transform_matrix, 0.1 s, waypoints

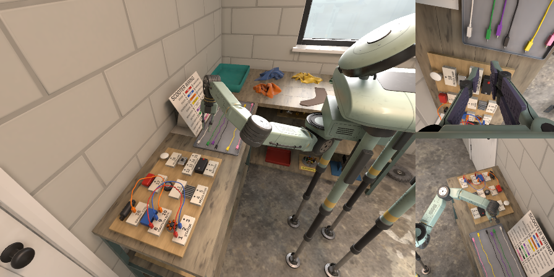R 761 5 167, 9 21 -97, -98 -15 -12, 20. Base. Camera 439 808 812, 28 -71 -64, -94 -33 -5
matrix: 0.172 -0.981 0.091 0.761 -0.966 -0.149 0.212 0.005 -0.195 -0.125 -0.973 0.167; gripper: 0.020
base: 0.000 0.000 0.000

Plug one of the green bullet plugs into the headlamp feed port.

matrix: 0.031 -0.999 0.016 0.771 -0.948 -0.025 0.316 -0.032 -0.315 -0.025 -0.949 0.108
